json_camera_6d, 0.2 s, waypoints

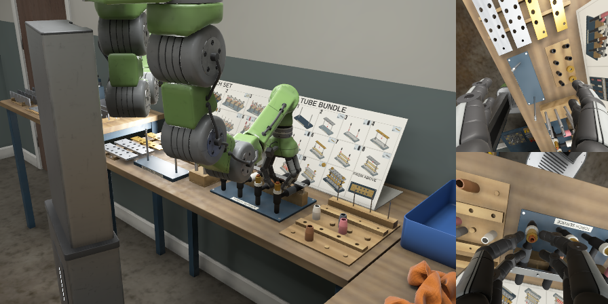R 156 91 1381, 0 94 35, -87 -17 47, 23, tips 18 -19 147, 18 19 147, -18 19 147, -18 -19 147. L -255 -158 1716, 0 93 36, 92 -14 37, 126, tips 18 74 147, 18 -74 147, -18 -74 147, -18 74 147. Base. Camera 1529, 0 -93 -35
{"right": {"position": [0.156, 0.091, 1.381], "rotation": [-0.496, 0.306, -0.812, -0.868, -0.170, 0.466], "gripper": 0.023, "thumb": [0.018, -0.019, 0.147], "index": [0.018, 0.019, 0.147], "middle": [-0.018, 0.019, 0.147], "ring": [-0.018, -0.019, 0.147]}, "left": {"position": [-0.255, -0.158, 1.716], "rotation": [-0.395, -0.326, 0.859, 0.919, -0.142, 0.369], "gripper": 0.126, "thumb": [0.018, 0.074, 0.147], "index": [0.018, -0.074, 0.147], "middle": [-0.018, -0.074, 0.147], "ring": [-0.018, 0.074, 0.147]}, "base": [0.000, 0.000, 0.000]}

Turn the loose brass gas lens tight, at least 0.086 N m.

{"right": {"position": [0.146, 0.091, 1.383], "rotation": [0.022, 0.355, -0.935, -1.000, 0.008, -0.021], "gripper": 0.022, "thumb": [0.018, -0.019, 0.146], "index": [0.018, 0.019, 0.146], "middle": [-0.018, 0.019, 0.147], "ring": [-0.018, -0.019, 0.147]}, "left": {"position": [-0.256, -0.158, 1.716], "rotation": [-0.395, -0.326, 0.859, 0.919, -0.142, 0.369], "gripper": 0.126, "thumb": [0.018, 0.074, 0.147], "index": [0.018, -0.074, 0.147], "middle": [-0.018, -0.074, 0.147], "ring": [-0.018, 0.074, 0.147]}, "base": [0.000, 0.000, 0.000]}
